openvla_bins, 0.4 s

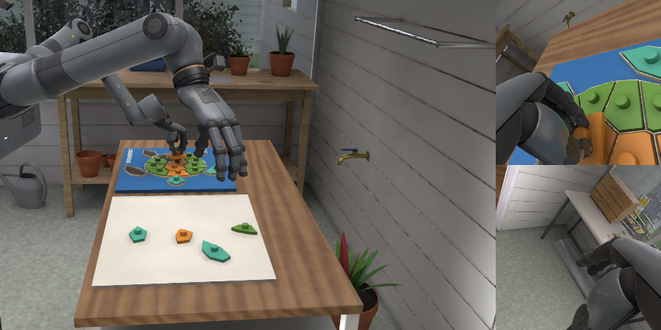R -55 -8 961, -5 94 35, 62 30 -73, 96, tips 17 -13 122, 29 106 123, 6 107 125, -18 107 121. L -271 -54 2072, -3 93 36, -66 25 -70, 11, tips 17 -32 123, 25 -60 124, 6 -60 124, -14 -43 57. Base. Camera 1560, 4 -94 -35

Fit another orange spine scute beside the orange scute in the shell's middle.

128 128 128 128 128 128 255 128 128 128 128 128 128 128 128 128 128 128 128 114 128 166 129 118 123 0 128 128 128 128 128 128 128 128 128 128 128 128 128 128 128
